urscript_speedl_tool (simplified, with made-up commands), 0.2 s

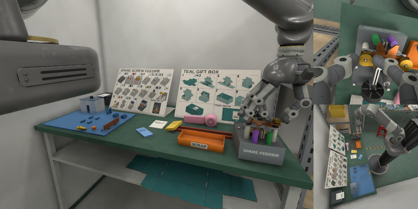R 373 176 474, 0 100 0, -97 0 23, 22, tips 0 -24 176, 30 94 176, 0 21 179, -30 94 176. Base. Camera 1130, 0 27 96, 100 1 0

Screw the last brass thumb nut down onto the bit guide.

speedl(in_tool([0.002, 0.001, 0.001, 0.00, 0.00, -1.70]), a=5)
rq_move(208)
set_thumb([0.000, -0.018, 0.001])
set_index([0.000, 0.007, -0.003])
set_middle([0.000, 0.020, -0.001])
set_ring([0.000, 0.008, -0.005])
set_base([0.000, 0.000, 0.00])
